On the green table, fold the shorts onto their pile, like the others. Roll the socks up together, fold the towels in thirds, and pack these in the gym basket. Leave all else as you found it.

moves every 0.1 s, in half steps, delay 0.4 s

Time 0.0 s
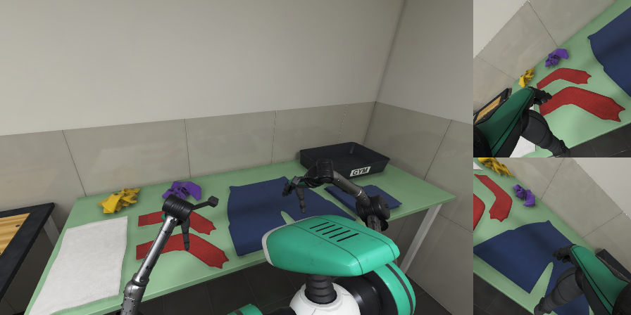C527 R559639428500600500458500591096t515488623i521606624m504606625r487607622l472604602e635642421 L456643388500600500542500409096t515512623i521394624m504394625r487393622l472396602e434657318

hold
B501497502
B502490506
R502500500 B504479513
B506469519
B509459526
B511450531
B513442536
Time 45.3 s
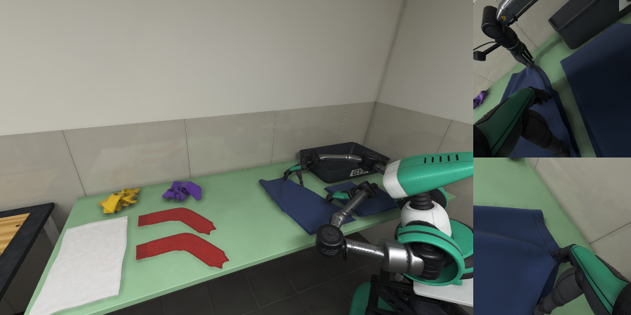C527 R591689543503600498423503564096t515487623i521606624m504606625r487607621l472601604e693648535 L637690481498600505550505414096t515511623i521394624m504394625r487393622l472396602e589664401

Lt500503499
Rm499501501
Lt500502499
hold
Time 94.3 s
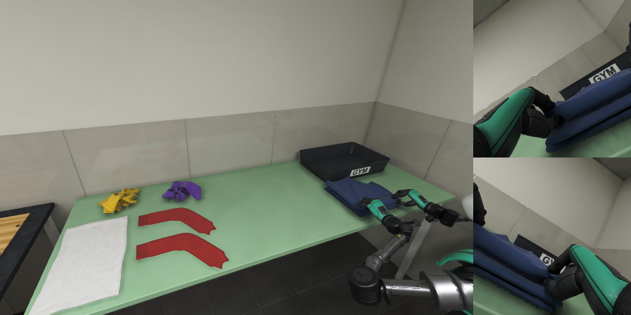C527 R714680490460560569479421557003t516532624i522550626m506550626r487547622l472549609e824679446 L667681473486561578522579442001t519455621i524438627m504440627r487447622l473447610e611681369

hold
hold
L500498498
hold
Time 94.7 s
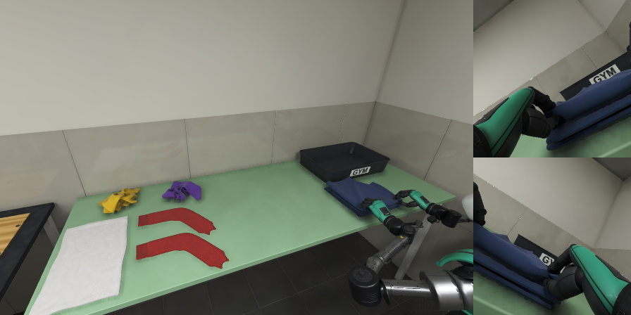C527 R715680489460561569479421558003t516532624i522550626m506550626r487547622l472549609e825679445 L667680471485561578522579443001t519455621i524438627m504440627r487447622l473447610e611682369

L501498496
hold
hold
L500498498
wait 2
Rt503532486i497481491m499490494r500502500l500502500 L500496500t500479489i496522491m500512494r500500499l499498500
R502496500t501516495i499499499m498502498r500508500l498509501 L500494500t498496498i497509496m500502497r500492500l498491501
Rt499496500i499515500m499517499r499524502l499520501 L500494500t496517502i498495498m500491498r500487500l499486500
R500494500t499488501i499519500m498520499r499522500l500521500 L500494500t496523503i499490499m500488499r501484500l500485500
R500494500t499484501i499518499m499518499r501515499l501512499 L500494500500502500500t497523503i500488500m500488500
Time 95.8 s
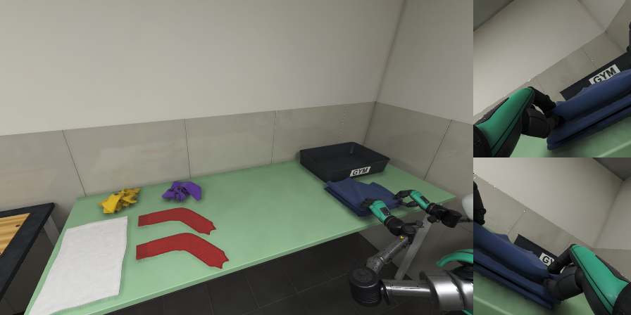C527 R715680489460561569479421558003t516532624i522550626m506550626r487547622l472549609e825679445 L667680471485561578522579443001t519455621i524438627m504440627r487447622l473447610e611681369

R500494500t499490501m499508500l501508499 L500494500t499513501i500493500m500495500r500493500l501492499
R500494500t500497500i500503499r501502499 L500494500t500503500i500499500
R500494500m500499500l501503500 L502496500
R500494500t500501500m500499500 L500494500
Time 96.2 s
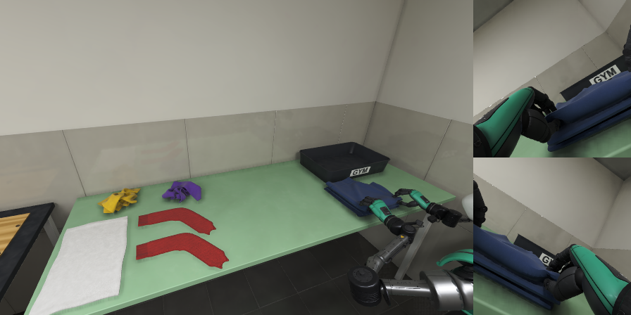C527 R715680489460561569479421558020t516529624i521563626m505565625r486567623l471567610e825678445 L667679471485561578522579443021t516468623i521433625m504432625r487434622l471433610e611681369

R500496500 L500494502
R500494500 L500494500
L500496500
L500496500
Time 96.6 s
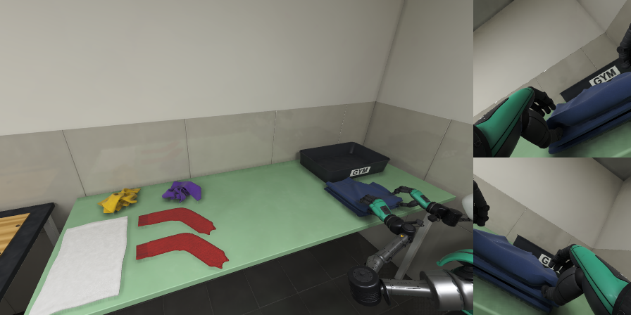C527 R715678489460561569479421558038t515520624i521573625m504573625r488573621l472575609e825678445 L668678471486561578522579443038t515480624i521427625m504427625r487427622l472425609e610681369

hold
hold
hold
hold
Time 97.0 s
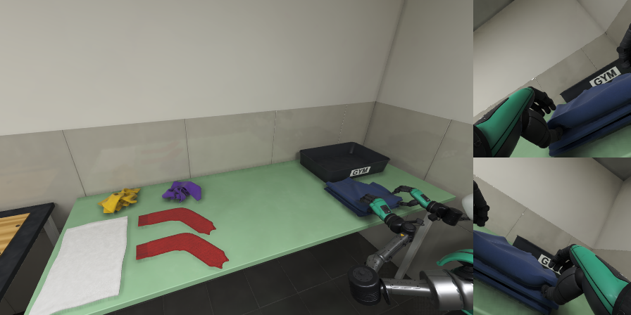C527 R715677489460561569479421558037t515521625i521573625m504573625r488573621l472575609e825678446 L667677471486561578522579443037t515479624i521428625m504427625r487427622l472425609e610680369

hold
L500502500
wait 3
R501496496494500497500 L500496498494500499500
R503494494489500492500 L503494494486502498500
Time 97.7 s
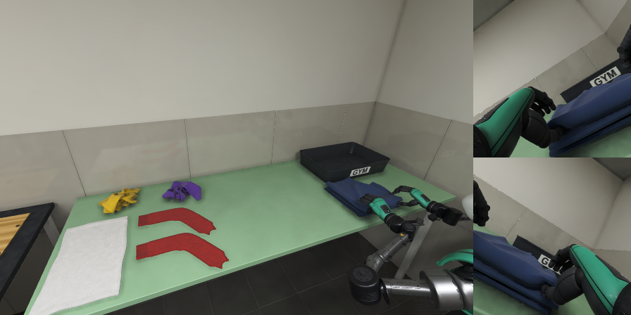C527 R715677489460561569479421558037t515521625i521573625m504573625r488573621l472575609e825678446 L667677471486561578522579443037t515479624i521428625m504427625r487427622l472425609e610680369

R504490490481498489500e496474512 L504490490476502496500
R504488488476498484500e494468515 L504488488470502495500e495470517
R504488486472498482500 L504488486466502495500
R504486486471498481500 L504486486466502495500
R504488486470498483500 L504490486466502495500
